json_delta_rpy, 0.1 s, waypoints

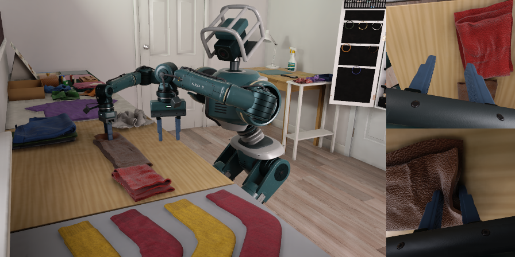R 534 -234 816, -1 13 -99, 5 -99 -13, 24. L 463 279 964, -2 2 -100, 94 -33 -2, 45. Base. Camera 904 1275 1337, -45 -84 -30, -88 47 1

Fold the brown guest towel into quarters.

{"right": {"position": {"x": 0.0, "y": 1.5, "z": -4.5}, "rotation": {"roll": 0.6, "pitch": 0.6, "yaw": 0.0}, "grip": 0.19}, "left": {"position": {"x": 1.3, "y": -1.0, "z": -0.3}, "rotation": {"roll": 0.0, "pitch": 0.1, "yaw": 0.2}, "grip": 0.42}, "base": {"forward": 0.0, "left": 0.1, "turn_left": 0.0}}
